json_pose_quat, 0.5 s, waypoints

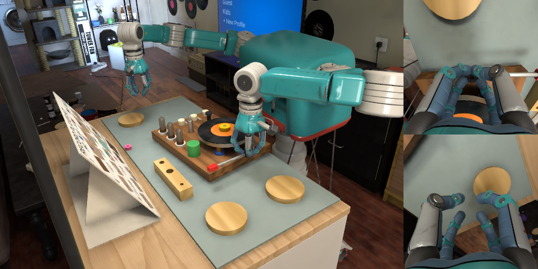R 572 -165 138, 0 0 -100, 32 -95 0, 30, tips 0 -21 123, 21 0 123, 0 22 123, -22 0 123. L 387 310 85, 1 0 -100, 60 80 0, 11, tips 0 8 122, 7 0 122, 0 -16 121, -20 0 123. Base. Camera 789 979 584, -32 -81 -49, -92 40 -6
{"right": {"position": [0.572, -0.165, 0.138], "rotation": [0.002, -0.987, -0.161, 0.000], "gripper": 0.030, "thumb": [0.000, -0.021, 0.123], "index": [0.021, 0.000, 0.123], "middle": [0.000, 0.022, 0.123], "ring": [-0.022, 0.000, 0.123]}, "left": {"position": [0.387, 0.310, 0.085], "rotation": [0.005, 0.317, 0.949, 0.001], "gripper": 0.011, "thumb": [0.000, 0.008, 0.122], "index": [0.007, 0.000, 0.122], "middle": [0.000, -0.016, 0.121], "ring": [-0.020, 0.000, 0.123]}, "base": [0.000, 0.000, 0.000]}

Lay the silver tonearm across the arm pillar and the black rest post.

{"right": {"thumb": [0.000, -0.022, 0.123], "index": [0.022, 0.000, 0.124], "middle": [0.000, 0.021, 0.124], "ring": [-0.022, 0.000, 0.124]}, "left": {"position": [0.396, 0.279, 0.116], "rotation": [0.003, 0.479, 0.878, -0.001], "gripper": 0.000, "thumb": [0.000, -0.006, 0.112], "index": [-0.015, -0.001, 0.107], "middle": [-0.002, 0.007, 0.108], "ring": [0.006, -0.001, 0.108]}}
